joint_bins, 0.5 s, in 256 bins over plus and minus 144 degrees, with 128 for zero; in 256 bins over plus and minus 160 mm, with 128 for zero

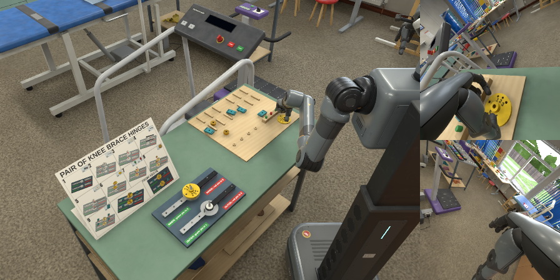R joints 86 79 -53 120 -102 99 -102, 472 -154 446, 0 -1 -100, 94 -34 0, 96, tips 17 -13 122, 29 106 123, 6 107 125, -18 107 121. L joints -11 13 -10 111 0 -62 18, 493 280 34, 1 0 -100, -100 -10 -1, 24, tips 17 -18 108, 26 -74 110, 6 -43 74, -13 -40 66. Torso joints 740. Base. Camera -823 680 1142, 72 -1 -70, -1 -100 0

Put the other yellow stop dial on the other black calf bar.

128 128 128 128 128 128 128 255 128 128 128 128 128 128 128 128 128 128 128 128 128 128 128 125 127 131 128 34 128 126 128 128 136 128 128 128 128 128 128 128 128 128 128 128
